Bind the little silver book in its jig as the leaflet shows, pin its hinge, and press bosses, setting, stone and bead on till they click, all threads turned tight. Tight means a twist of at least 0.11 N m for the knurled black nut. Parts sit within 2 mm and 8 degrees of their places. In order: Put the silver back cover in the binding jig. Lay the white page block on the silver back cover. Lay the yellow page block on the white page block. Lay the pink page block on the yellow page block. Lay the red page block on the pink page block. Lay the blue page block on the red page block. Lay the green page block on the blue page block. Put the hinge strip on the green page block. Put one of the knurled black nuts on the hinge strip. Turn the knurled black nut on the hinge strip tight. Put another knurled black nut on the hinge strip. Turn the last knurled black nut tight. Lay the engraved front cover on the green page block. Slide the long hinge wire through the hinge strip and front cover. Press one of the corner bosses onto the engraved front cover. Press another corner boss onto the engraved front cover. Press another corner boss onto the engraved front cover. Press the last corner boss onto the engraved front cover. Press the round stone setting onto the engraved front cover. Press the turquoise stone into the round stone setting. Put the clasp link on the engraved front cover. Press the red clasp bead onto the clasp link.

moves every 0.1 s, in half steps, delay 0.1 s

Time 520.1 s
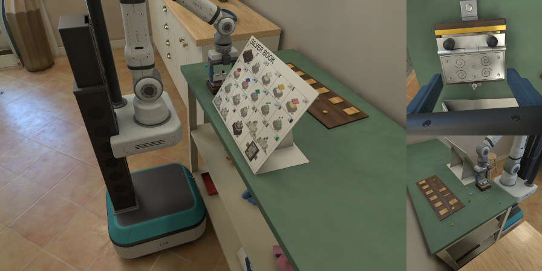C540 R518653523500600501595500532082e441546504

hold
hold
R500496500
R500488500
R500476500
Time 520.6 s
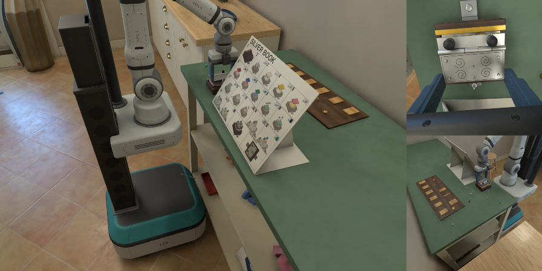C540 R518652523500600501595500532080e441547504

R500462500
R500452500
R500456500
R500468500
